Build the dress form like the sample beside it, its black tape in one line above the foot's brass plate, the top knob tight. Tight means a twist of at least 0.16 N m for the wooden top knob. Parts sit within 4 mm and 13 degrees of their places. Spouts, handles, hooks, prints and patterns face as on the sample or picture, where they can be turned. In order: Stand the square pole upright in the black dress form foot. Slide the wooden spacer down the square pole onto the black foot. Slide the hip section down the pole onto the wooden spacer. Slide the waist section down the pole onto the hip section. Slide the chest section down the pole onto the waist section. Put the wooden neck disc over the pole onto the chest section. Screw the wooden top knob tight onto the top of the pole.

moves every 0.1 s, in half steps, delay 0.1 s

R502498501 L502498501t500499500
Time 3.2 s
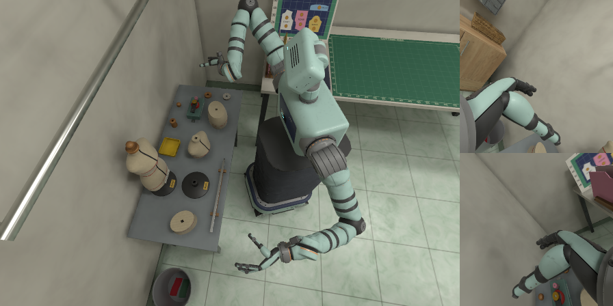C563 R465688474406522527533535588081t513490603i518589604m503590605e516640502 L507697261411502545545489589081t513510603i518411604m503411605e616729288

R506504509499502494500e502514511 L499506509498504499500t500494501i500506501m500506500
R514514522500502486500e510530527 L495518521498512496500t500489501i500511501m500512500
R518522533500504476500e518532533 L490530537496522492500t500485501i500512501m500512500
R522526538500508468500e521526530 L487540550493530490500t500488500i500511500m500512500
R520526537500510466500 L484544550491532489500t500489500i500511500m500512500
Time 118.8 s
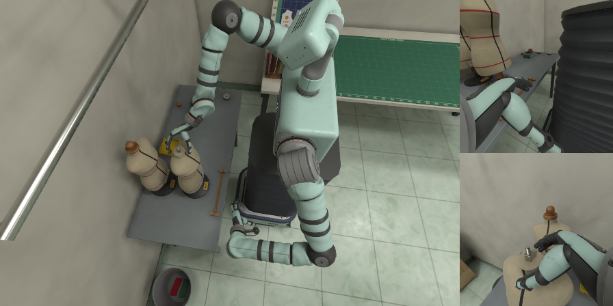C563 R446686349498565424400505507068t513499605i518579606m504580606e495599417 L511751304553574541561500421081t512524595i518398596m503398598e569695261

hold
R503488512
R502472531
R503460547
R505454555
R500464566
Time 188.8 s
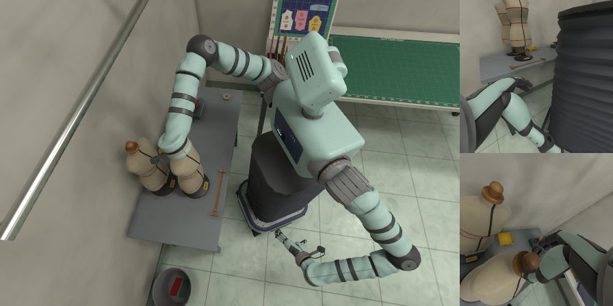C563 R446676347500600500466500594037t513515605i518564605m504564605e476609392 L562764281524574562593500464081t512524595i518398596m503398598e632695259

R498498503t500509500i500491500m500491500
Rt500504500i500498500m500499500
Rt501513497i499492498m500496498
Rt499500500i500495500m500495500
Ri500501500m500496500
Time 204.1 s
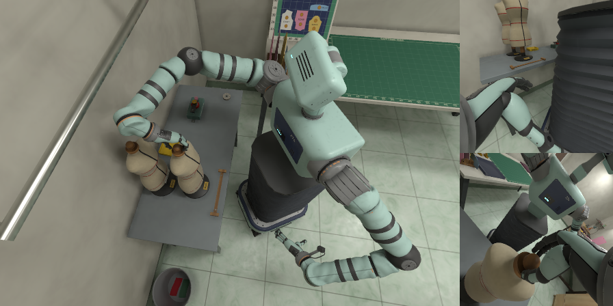C563 R446676348501600500600499497037t512514605i518564605m504564605e463628405 L562764282524574562593500464081t512524595i518398596m503398598e632695259

hold
hold
hold
Rt501506500i500495500m500494500
R500496503i500490500m500489500
R502496501t501506500i500495500m500494500
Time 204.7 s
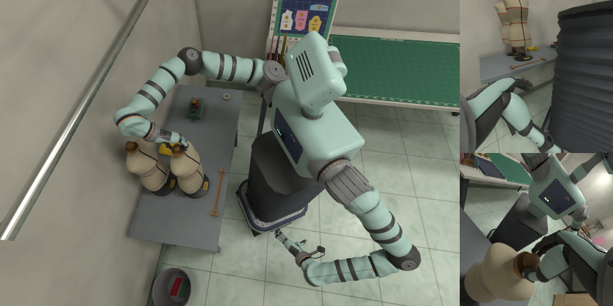C563 R446676348501600500600499497031t512517605i518561605m504561606e463628405 L562764281524574562593500464081t512524595i518398596m503398598e632695259

Rt500506500i500495500m500495500
Rt500507498i500496499m500498499
Rt501518494i499488496m500494497
Rt503528489i499482493m500490495
Rt503528489i499482493m500490496
Rt503529488i499481493m501489496
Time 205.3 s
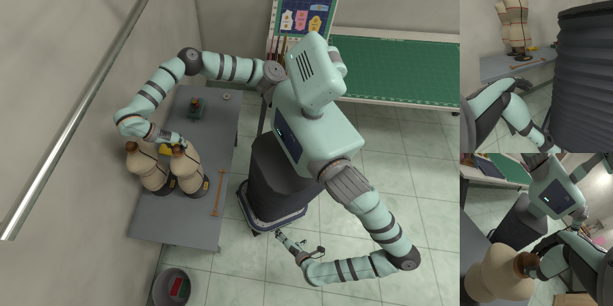C563 R446676347501600500600499497021t513522604i518555605m503556605e463628405 L562764281524574562593500464081t512524595i518398596m503398598e632695259

Rm501489496
R500496503499512502500t503528489
R500496503500524503500t502526490i499482494
R502496504500528500500t503525490i499483494m500490496
R502496504500530500500t504523492i499485495
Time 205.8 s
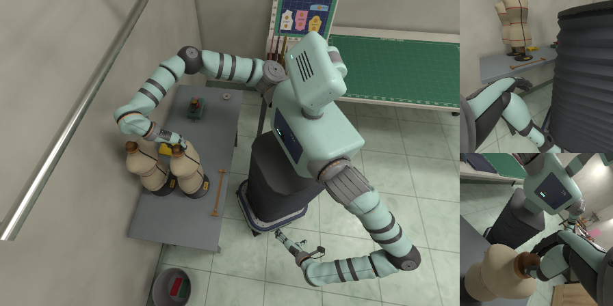C563 R446676347500600500599500486021t511522604i518555605m504556605e462629407 L562764281524574562593500464081t512524595i518398596m503398598e633695259

R500496503500530500500t505522493i499487496m500491497
R500496503500530500500t507521493i499488496
R502496501499530502500t508520494i499490497
R502496501499528502500t509519494
R500496503500518500500t510519495i499491497
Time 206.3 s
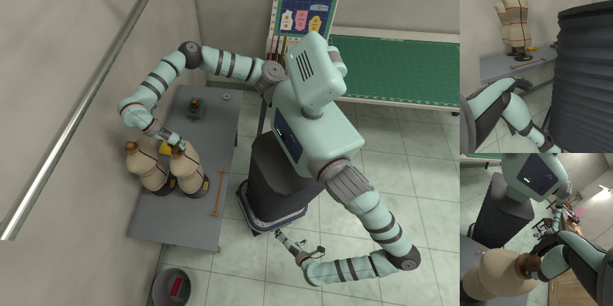C563 R446676347500600500591500459021t507522604i518553605m503557606e462630415 L562764281524574562593500464081t512524595i518398596m503398598e632695259

hold
Rt511519494i498492497
hold
Rt511519494i498491497
Rt511522493i498489496m501489496
Rt506511497i499495498m500494498
Rt499500500i501500500m500499500
Rt500499500i500501500m500501500
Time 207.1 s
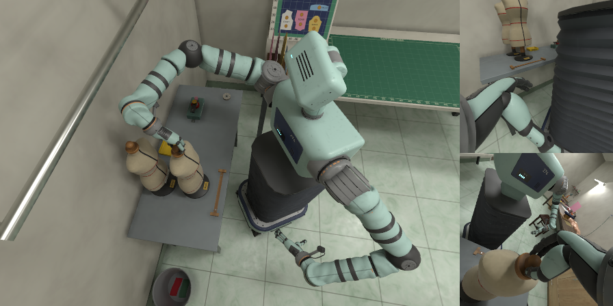C563 R446676348500600500589500455022t509521604i518553605m503558606e462630417 L562764281524574562593500464081t512524595i518398596m503398598e632695259

Rt500499500i500502500m500502500
Rt501499500i500503500m500502500
Rt501498500i500503500m500503500
Rt502493500i499510500m500507499
Rt503490500i499513500m501509499
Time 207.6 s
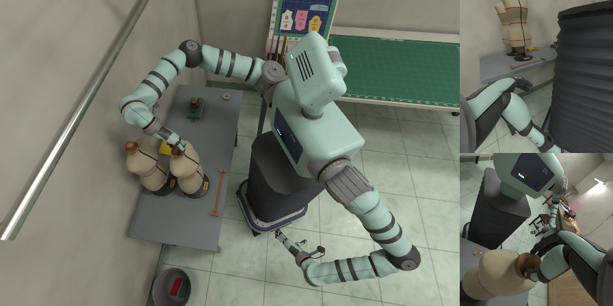C563 R446676348500600500589500454029t509518604i519558605m503561606e462630417 L562764281524574562593500464081t512524595i518398596m503398598e632695259

Rt503492500
hold
hold
Rt501500500
R500484503
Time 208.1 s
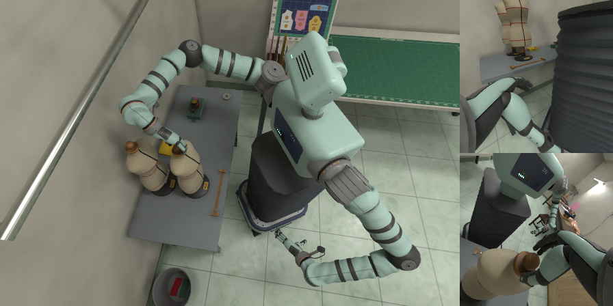C563 R446676348500600501589500454048t512509604i518570605m504569605e462630417 L562764281524574562593500464081t512524595i518398596m503398598e632695259

R500462503
R507448510
R520444524
R533452543
R546468563
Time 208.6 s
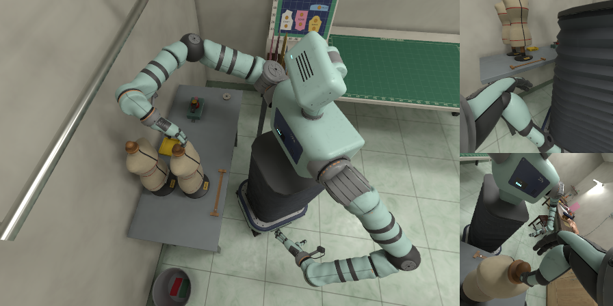C563 R449665351500600500589500454048t512509604i518570605m504570605e464626419 L562764281524574562593500464081t512524595i518398596m503398598e632695259

R552480572
R550482570e531486576
R543484557
R533490540
R520494524
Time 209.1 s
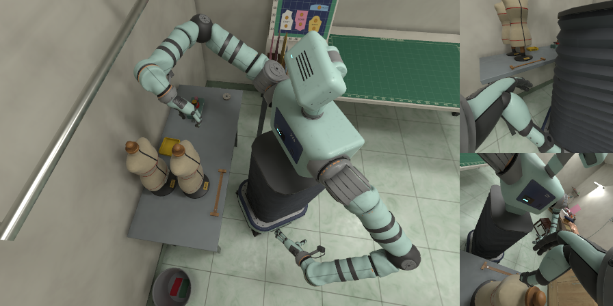C563 R461660368500600500589500454048t512509604i518570605m504570605e471622439 L562764282524574562593500464081t512524595i518398596m503398598e632695259

hold
R503498502500500500500
hold
hold
hold
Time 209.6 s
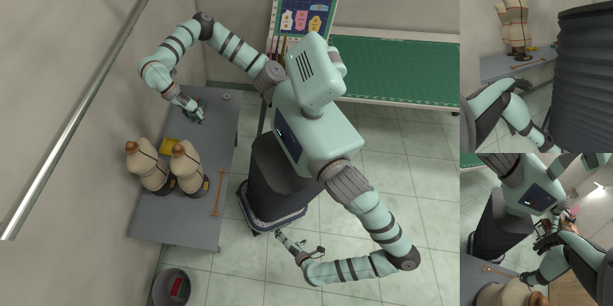C563 R462660369500600500589500454048t512509604i518570605m504570605e472622442 L562764281524574562593500464081t512524595i518398596m503398598e632695259

hold
hold
hold
hold
hold
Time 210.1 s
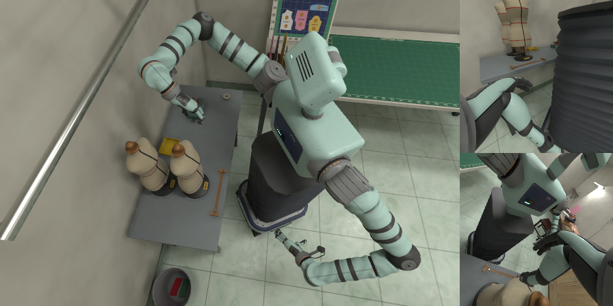C563 R463660370500600500589500454048t512509604i518570605m504570605e472622442 L562764281524574562593500464081t512524595i518398596m503398598e632695259

done
